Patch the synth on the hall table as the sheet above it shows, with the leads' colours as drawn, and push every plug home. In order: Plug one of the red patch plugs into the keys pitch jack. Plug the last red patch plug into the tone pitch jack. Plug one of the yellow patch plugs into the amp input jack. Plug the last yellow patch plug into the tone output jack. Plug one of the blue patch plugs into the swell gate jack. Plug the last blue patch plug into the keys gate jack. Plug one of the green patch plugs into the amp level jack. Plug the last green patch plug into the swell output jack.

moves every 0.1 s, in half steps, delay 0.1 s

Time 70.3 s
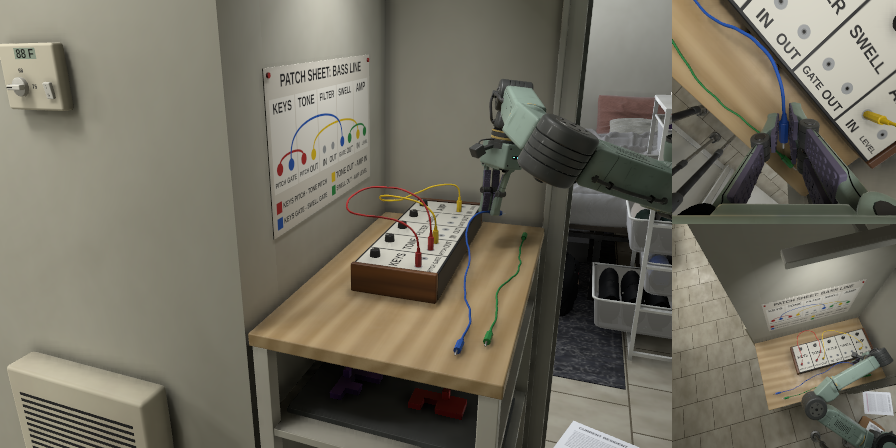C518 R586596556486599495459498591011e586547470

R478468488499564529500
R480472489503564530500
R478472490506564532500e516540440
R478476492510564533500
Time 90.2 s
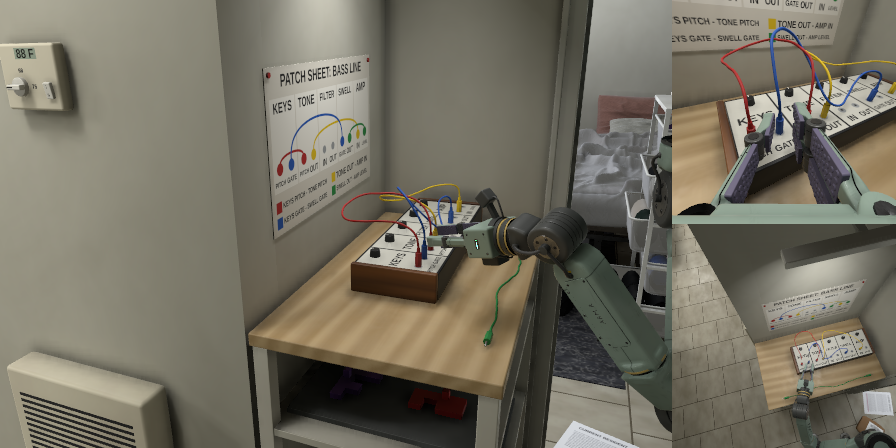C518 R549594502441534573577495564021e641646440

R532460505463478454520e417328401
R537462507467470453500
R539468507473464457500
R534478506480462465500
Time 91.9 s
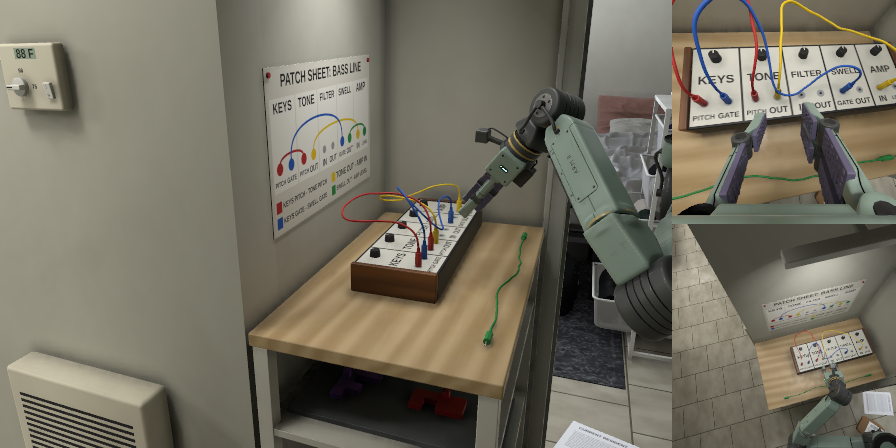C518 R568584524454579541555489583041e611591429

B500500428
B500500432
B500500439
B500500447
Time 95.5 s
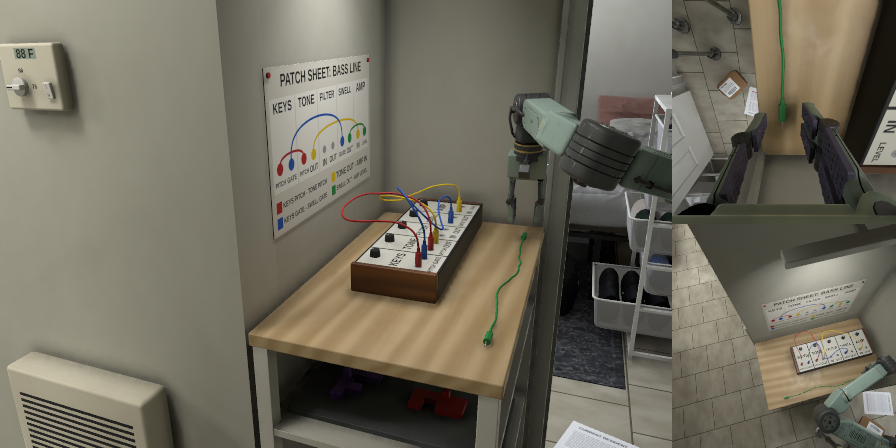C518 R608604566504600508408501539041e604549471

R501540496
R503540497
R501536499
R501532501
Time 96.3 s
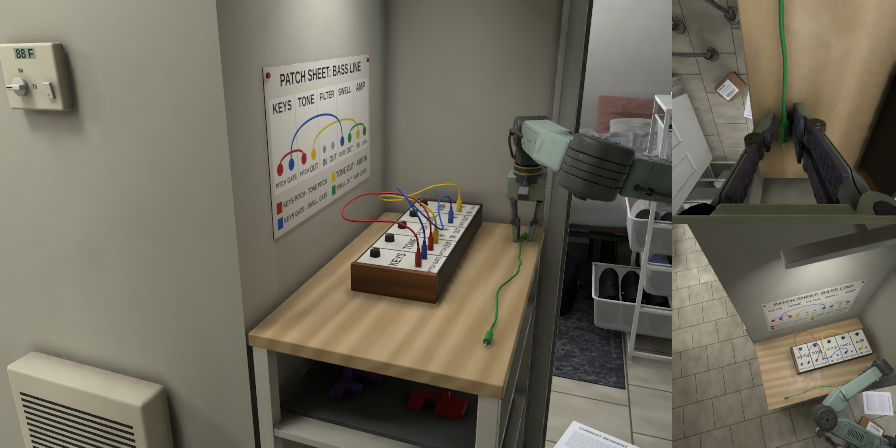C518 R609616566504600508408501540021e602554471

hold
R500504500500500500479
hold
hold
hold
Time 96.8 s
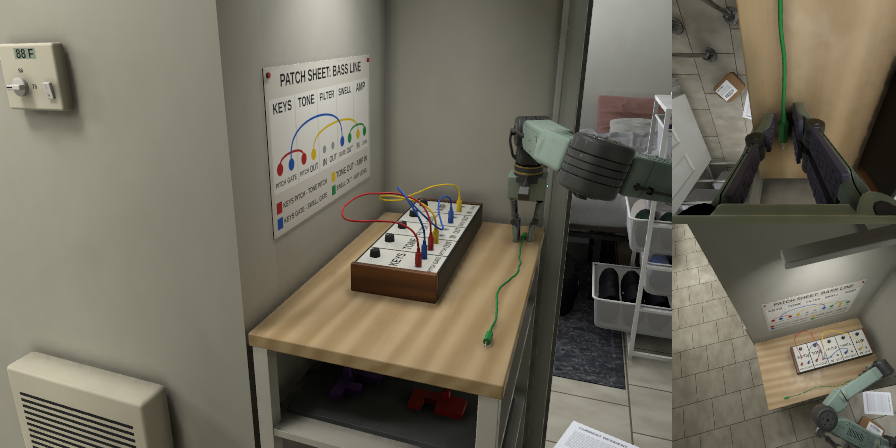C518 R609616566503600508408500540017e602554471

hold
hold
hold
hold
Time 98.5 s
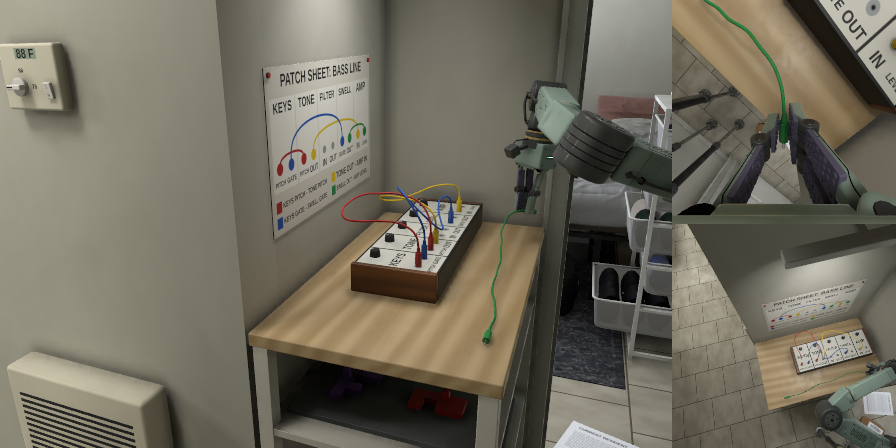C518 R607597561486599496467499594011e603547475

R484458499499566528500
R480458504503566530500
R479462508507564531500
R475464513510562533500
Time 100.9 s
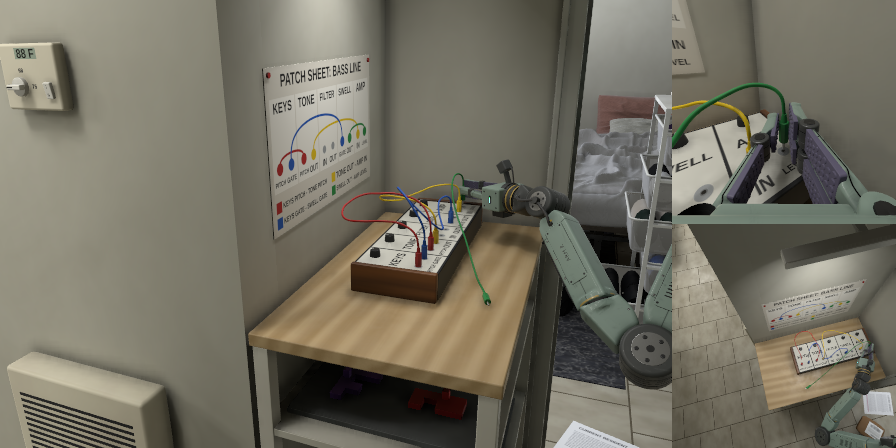C518 R579596590449509586586499551011e633638464

R500510500
R500510500
R500508500
R500506500
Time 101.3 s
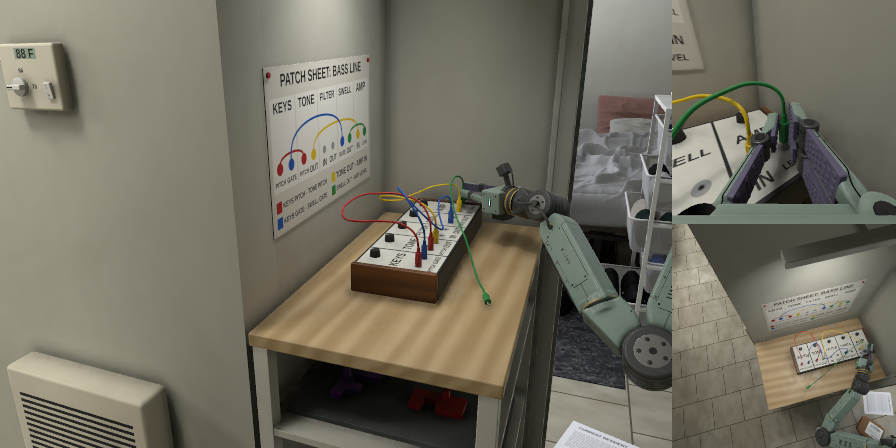C518 R579597590449509586586499551011e635639464

hold
hold
R499510501
R499516501497500497500
R499520501
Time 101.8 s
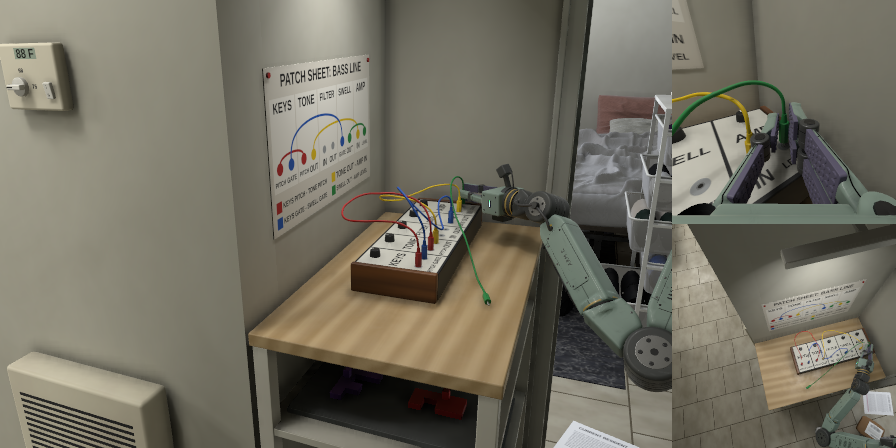C518 R579598590449508586586499551011e635640464

R497522503496500496500
R497524503
R497528503
hold
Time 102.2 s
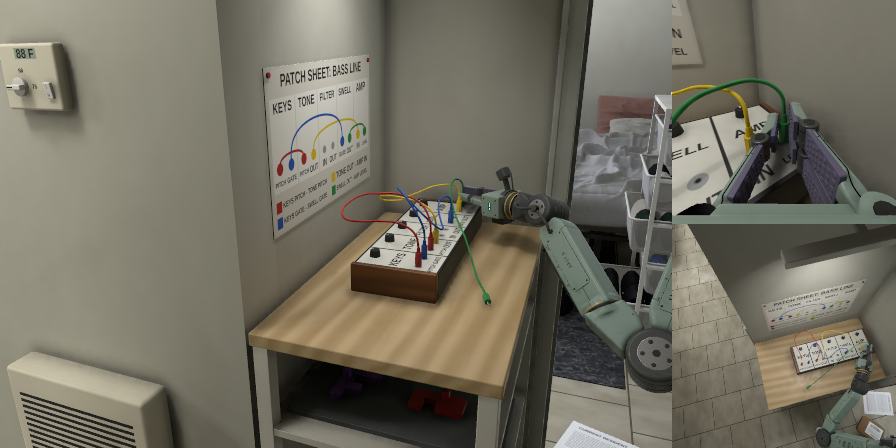C518 R579600590450509586586498551011e636640464

hold
R497512503496500496500
R499506501499500499510
R499504501
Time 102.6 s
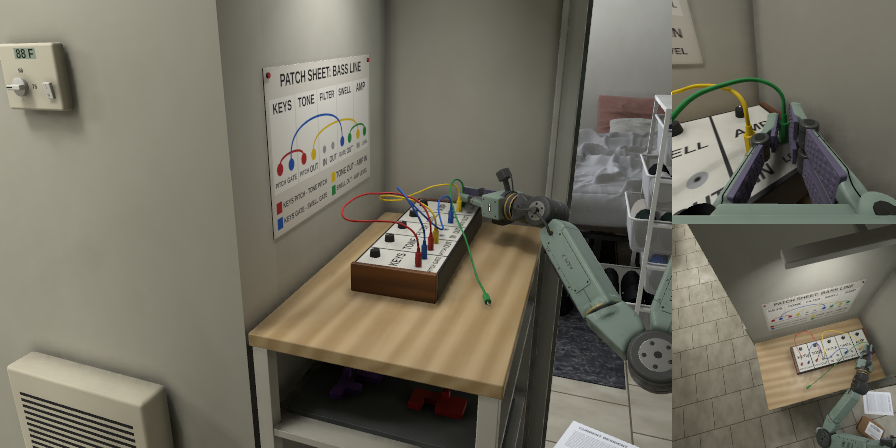C518 R579600590450508586586498551011e637641464

hold
hold
hold
Re508510510
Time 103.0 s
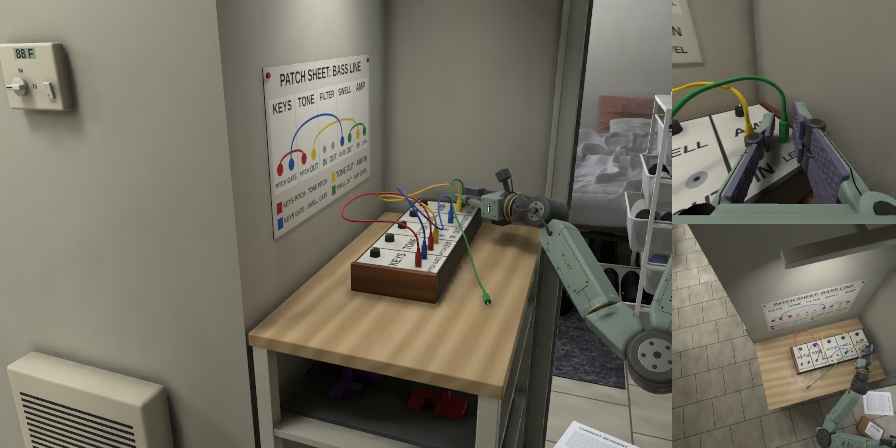C518 R579601590449509586586498551021e637641465

Re520530529
Re529544542
Re531546549
Re531544552
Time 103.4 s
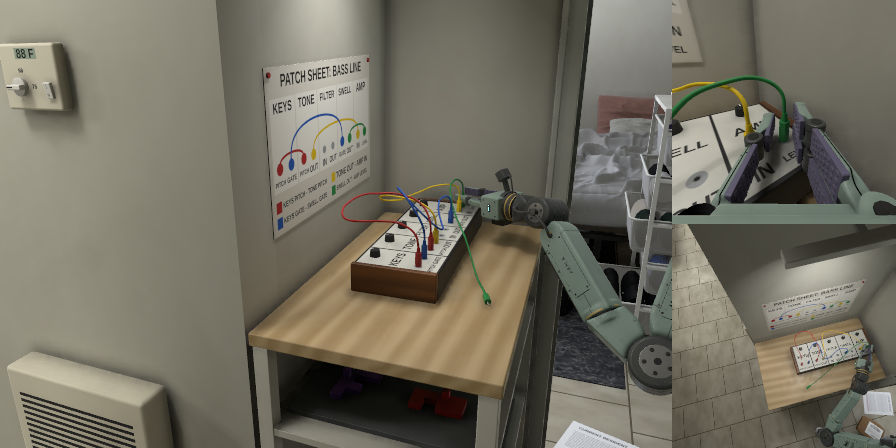C518 R579601590450509586586498551021e640646469

Re532542556
R500498497e532538554
R509492484e528524528
R520484469497502500500e511502494
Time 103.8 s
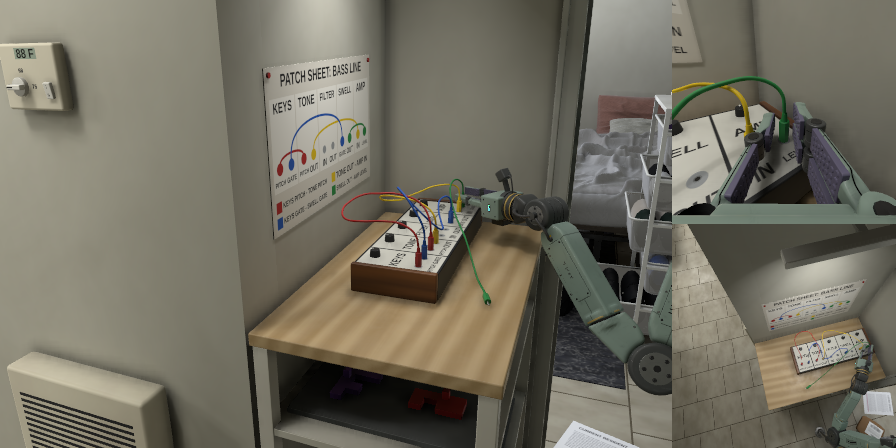C518 R579600590450509586586498551021e647655480

R530466470484508494500e448458459
R534448480471514487500e380410442
R537436483461518483500e347370445
R536436476457520482500e355346452
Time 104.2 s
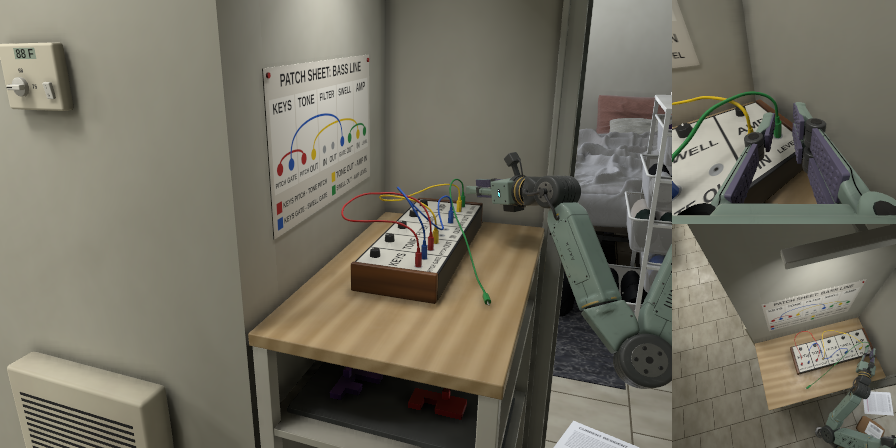C518 R585594585455520587589500546021e637647474

R532440464454522482500e380332453
R527444452451524483520
R520454437450524484500
R512464427450524487500
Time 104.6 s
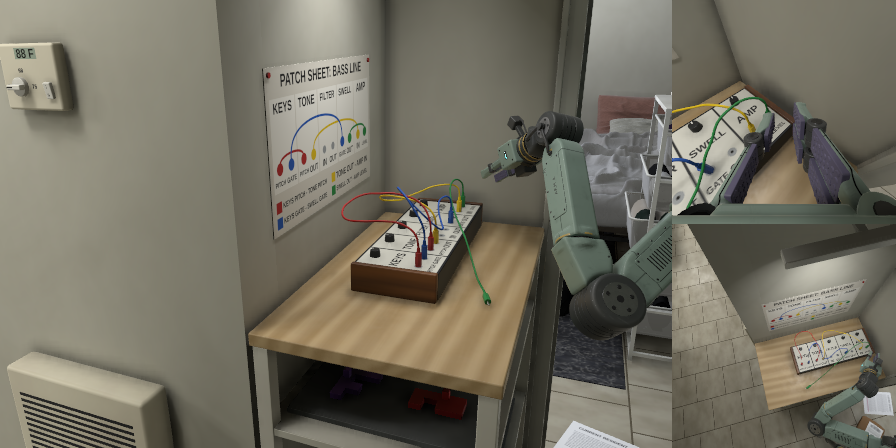C518 R592580576474556579595502530024e612614465

R504480428456522489500
R497492435463518490500
R494500456476512494500
R495502482
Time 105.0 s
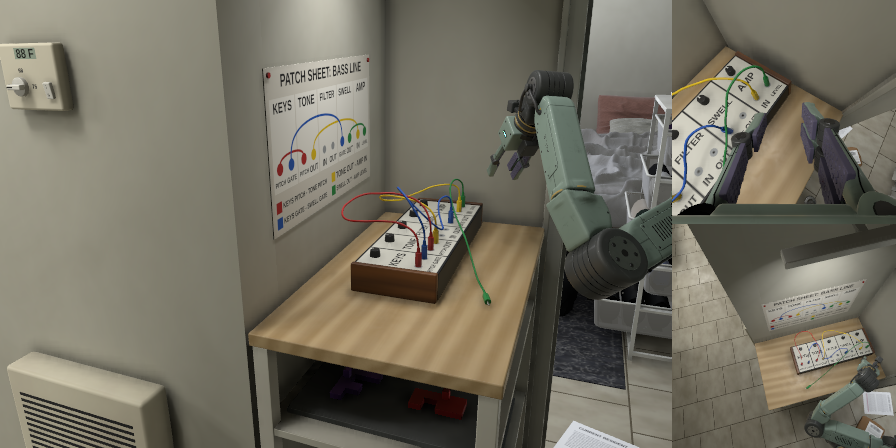C518 R593576564488577563599502517041e607592461

hold
hold
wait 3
R499502499
hold
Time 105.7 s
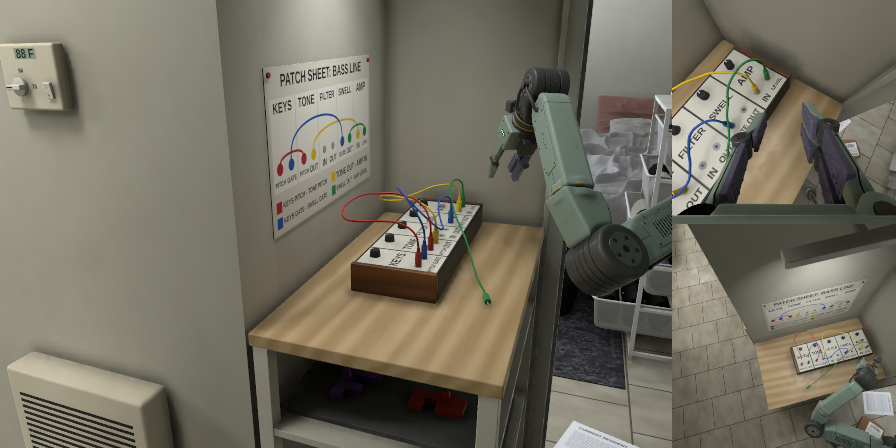C518 R593576561490580560599502515041e607591460

hold
hold
B500500503
B500500515
B500500533
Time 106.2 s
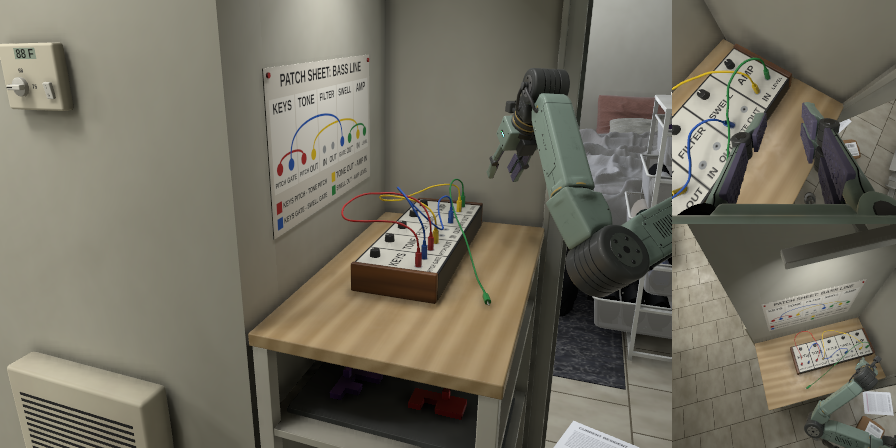C518 R593576561490580560599502515041e607591460

B500500550
B500500558
B500500557
B500500548
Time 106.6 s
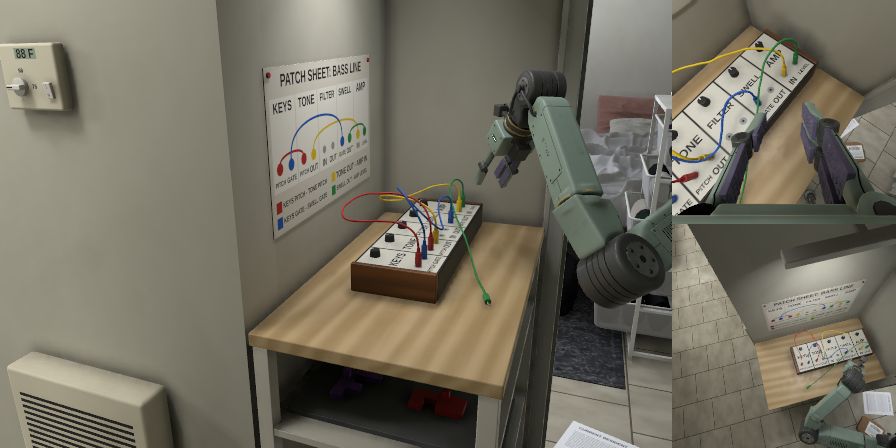C518 R583576549484580558597502525041e608591448

B500500531
B500500512
hold
hold
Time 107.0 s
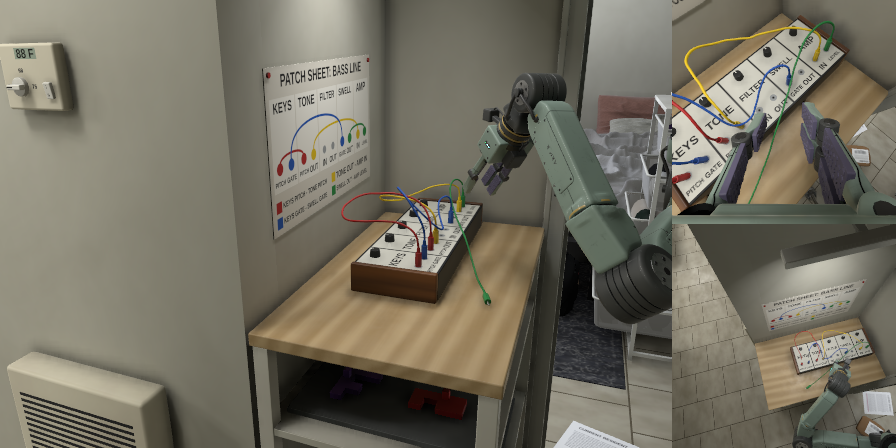C518 R573576533477579556593501536041e609591438

hold
hold
R499504471488506496500e508476490
R498512441473514492500e524438471
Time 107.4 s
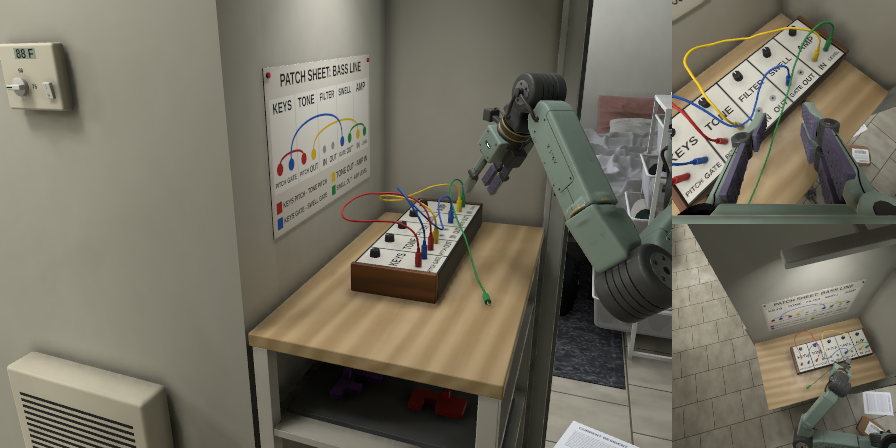C518 R573576534477579556593502536041e609591439

R496524410460520489500e553402446
R494540394455522488500e572384442
R492554391454524490500e575382457
R488566396454526493500e564400472
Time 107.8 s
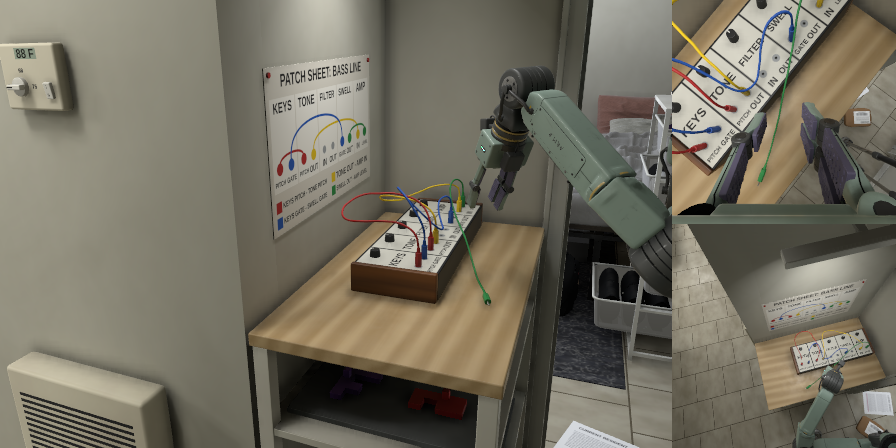C518 R572582517489592537597503524041e619574430

R486578403452530494500e539422492
R482580415452532497500e519436503
R485570440458528500500e507448510
R491550462468522503500e500464510
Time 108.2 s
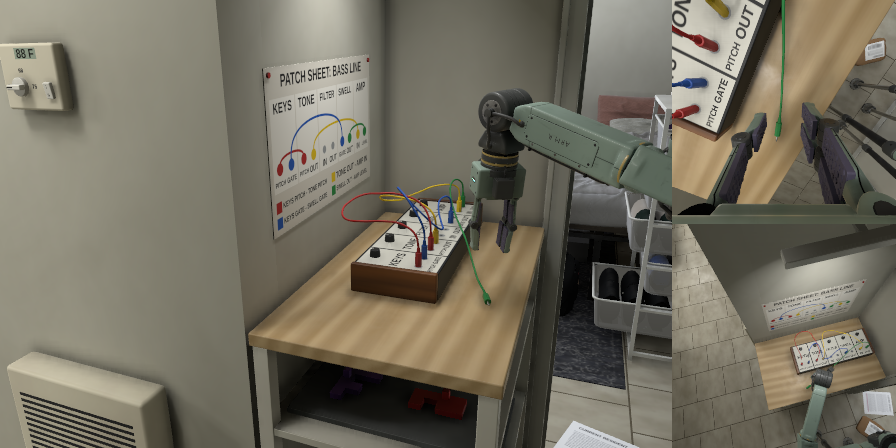C518 R569597497497600506600503502041e628557427

R496528483
R498508497494504502500
hold
hold
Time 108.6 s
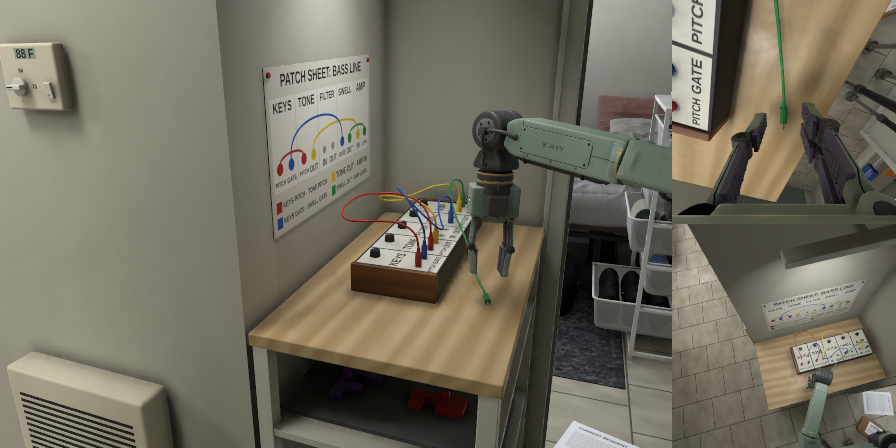C518 R568604492496600492600503491041e628552428

hold
R500500500
hold
R501500502
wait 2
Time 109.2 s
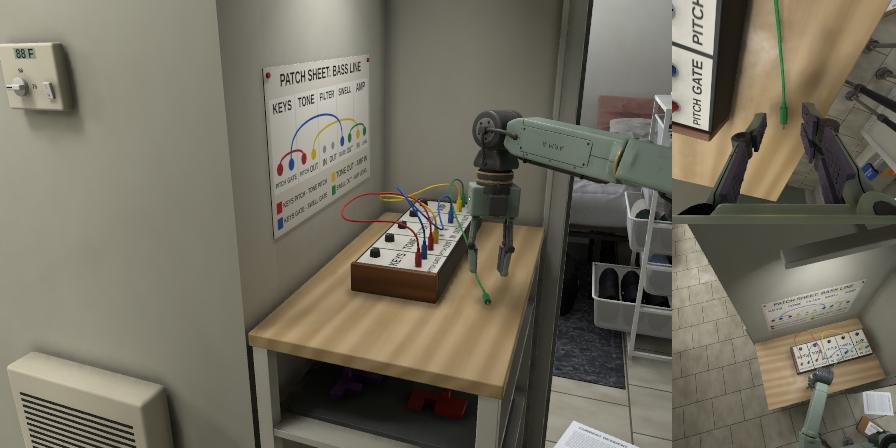C518 R568604492496600491600503491041e628552428

hold
R500516497500500500480
R499532496
R498542494
R497540495501502502500
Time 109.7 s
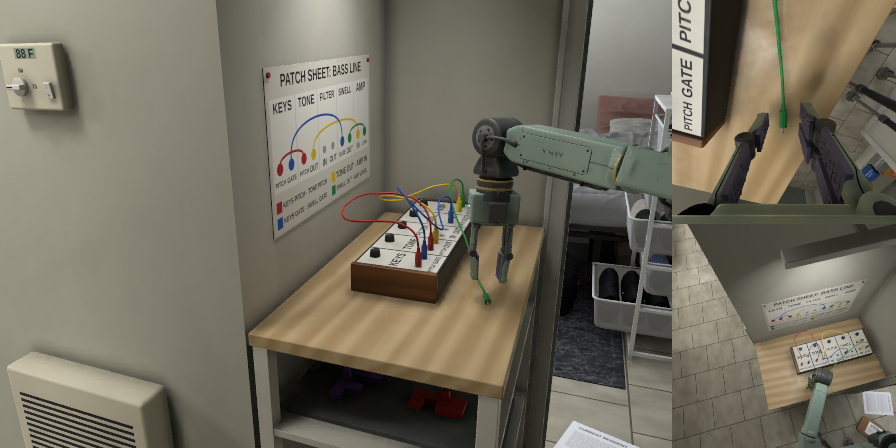C518 R568608492496600491600503491033e628554428

R498536497
R500532497
R499522498
R499514498
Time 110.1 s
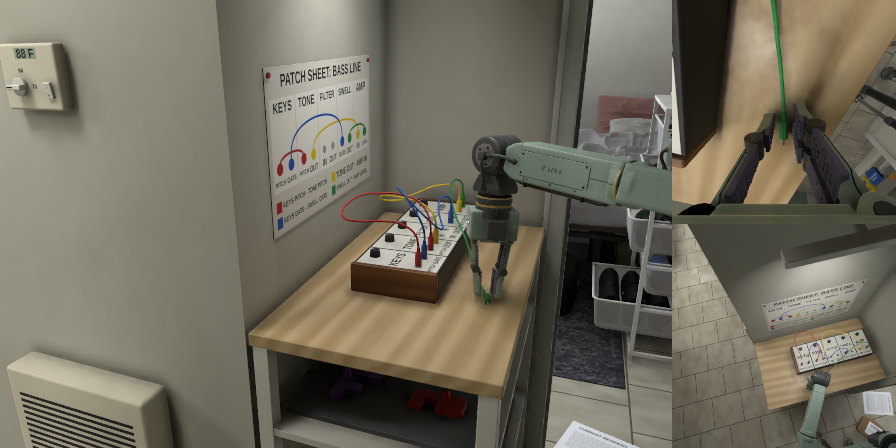C518 R568615491495600492599504491021e628558426

R499508498
hold
R500504500497500500479
hold
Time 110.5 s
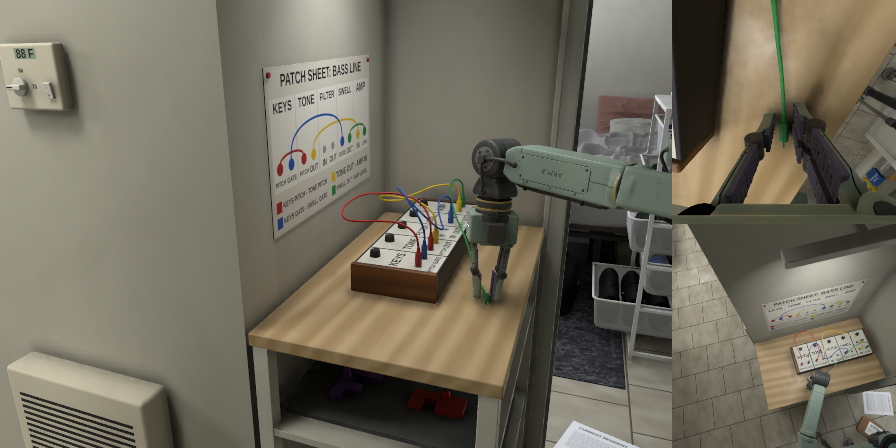C518 R568616491495600492599504491021e628558426

hold
hold
hold
hold
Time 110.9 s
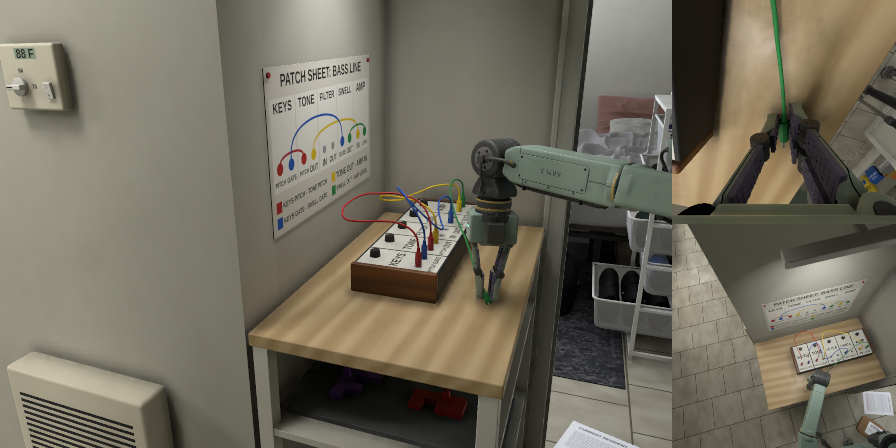C518 R568616491496600491599503490012e628558427

hold
hold
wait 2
R500486500
R499466506503496500500
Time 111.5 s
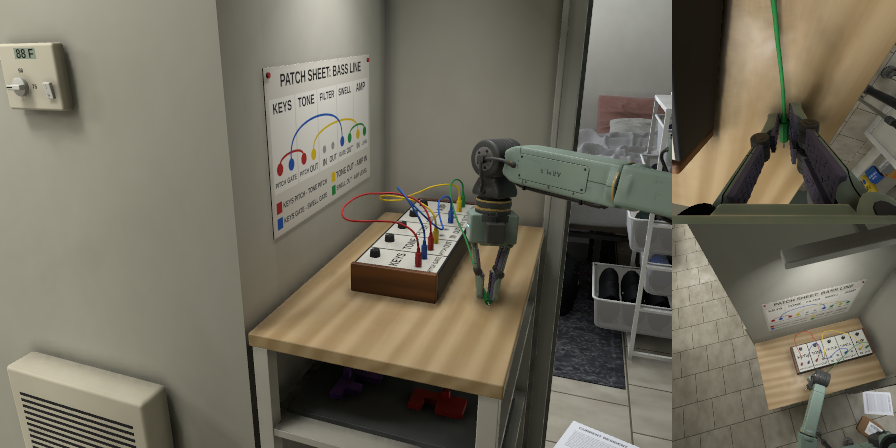C518 R568616491496599491599504491011e628558427

R496438522513484501500
R493420542522472500500
R492402559532464500500
R495390567534462500500
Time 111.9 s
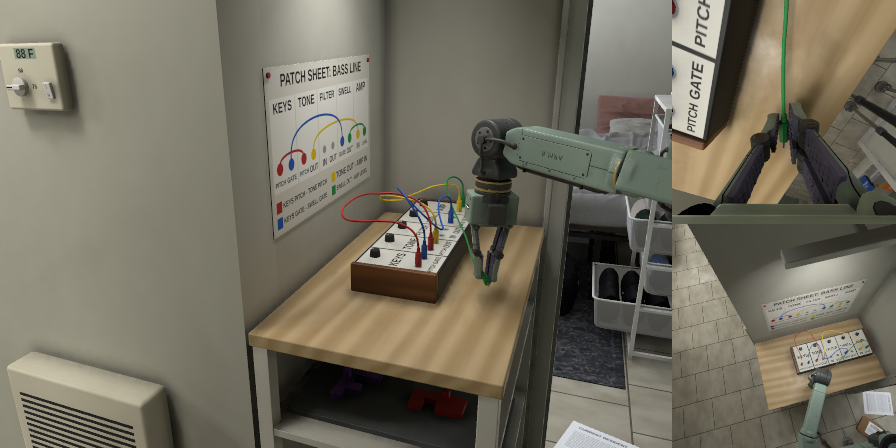C518 R567605495496600498600504501011e627555428

R505386570534466503500
R513384571535472505500
R522390573536478506500
R529392577536486506500
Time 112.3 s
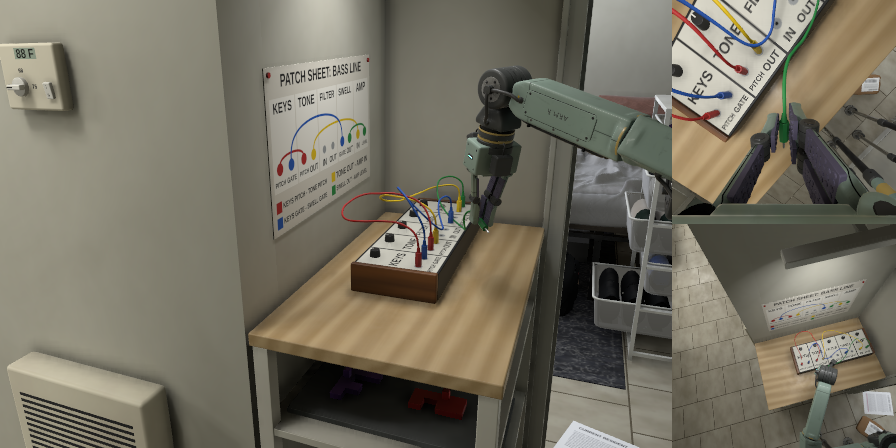C518 R568582510491597521596503526011e627549430

R540400585537494508500
R546416590542502507500
R551444604551508510500e493540490
R546476614560510512500
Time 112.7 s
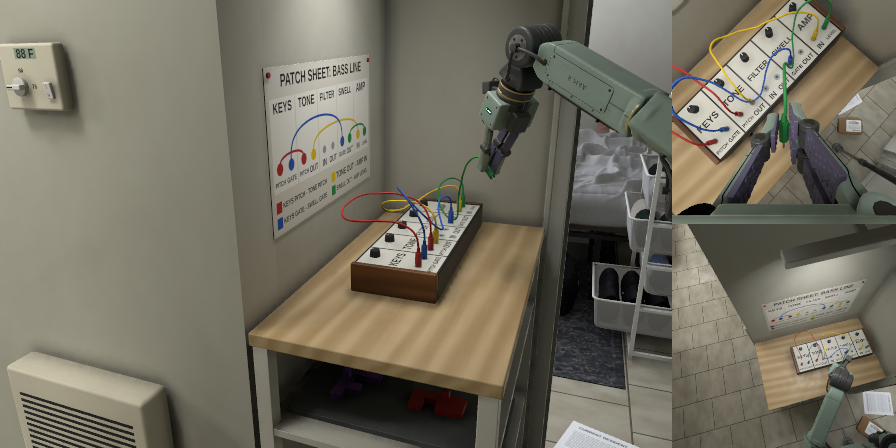C518 R575561527485588545595500532011e627547430

R530524616565506516500
R506564606565498516500
R487588592561490518500
R475594579555484520500
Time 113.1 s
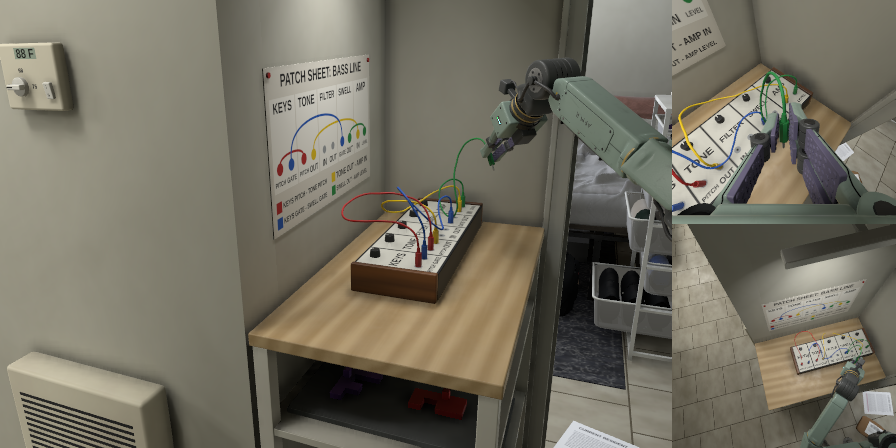C518 R581562547480565574596497529011e625566427

R474586560544480521500
R476574546535482519500
R476570539530482518500e497646531
R474566536526482516500
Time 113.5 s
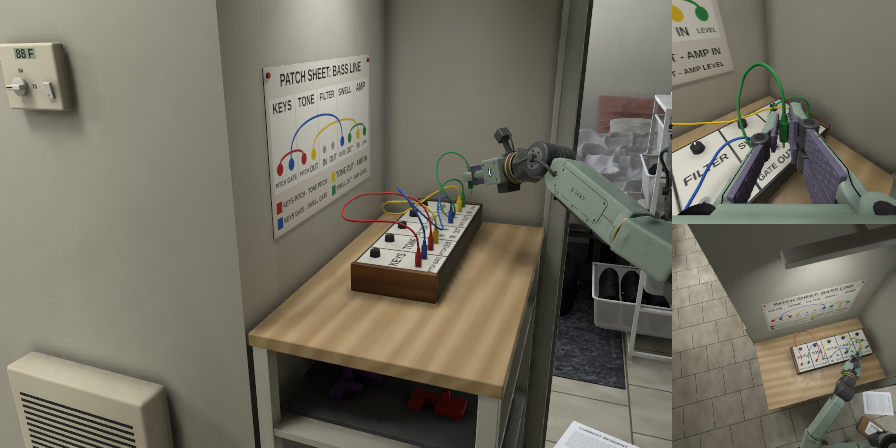C518 R576579562464532588592498539011e626587426

R476558532522482514500
R483540521514488510500
R495518511506494505500
hold
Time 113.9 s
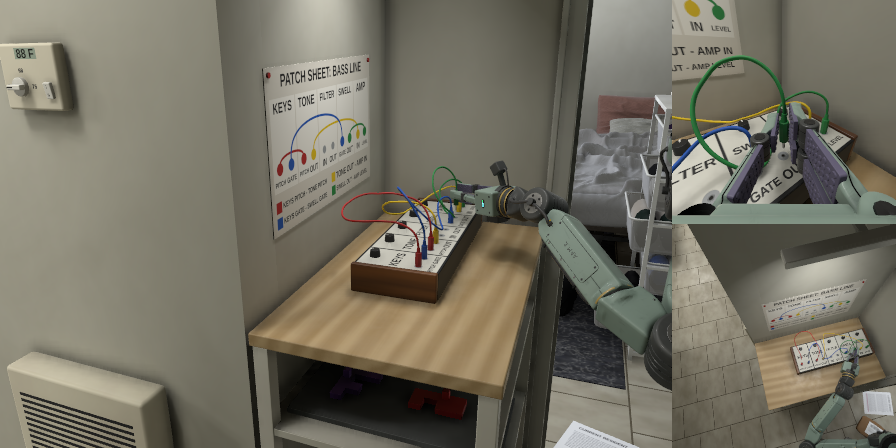C518 R570593569451510586587499550011e629620437

hold
hold
R498510501
R498516501
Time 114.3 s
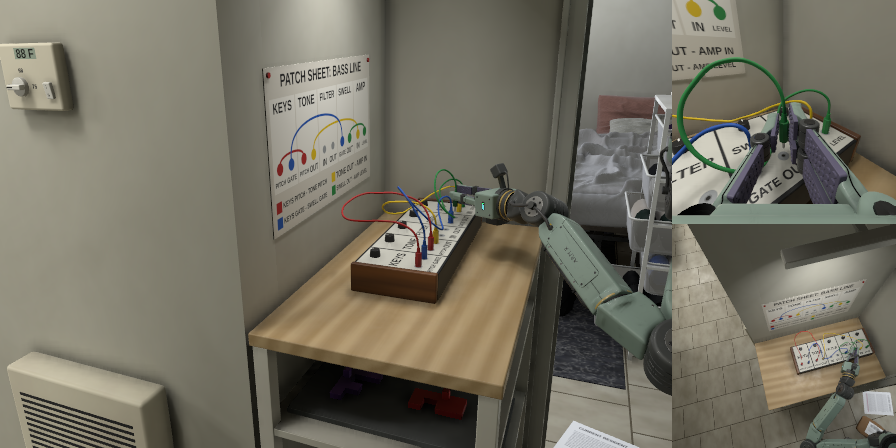C518 R570593569450510586586500550011e629622438

R500518500500500497500
R500512500
R500510500
R500510500
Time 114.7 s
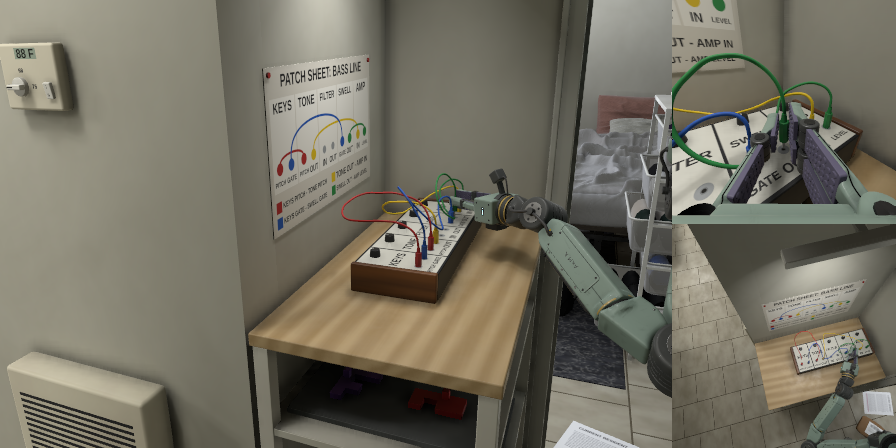C518 R570596569450510586586499550011e631624438

R500508500
R500508500
R500512500
R498516501497500500500
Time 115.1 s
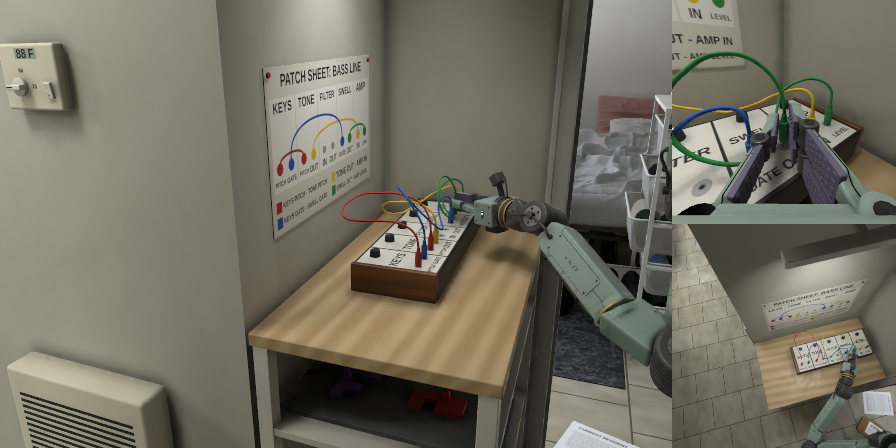C518 R570598569450510586586499550011e632624438

R498518501496500498500
R497520502
R497522502497500495500
R497522502
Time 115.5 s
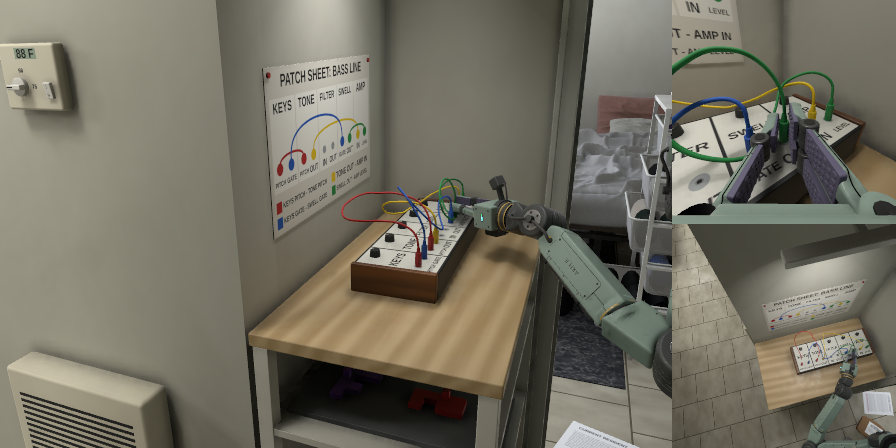C518 R570600569450510586587499550011e633625438

hold
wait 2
R497512502496500498500
R497504502497500500510e494492495
R498502501
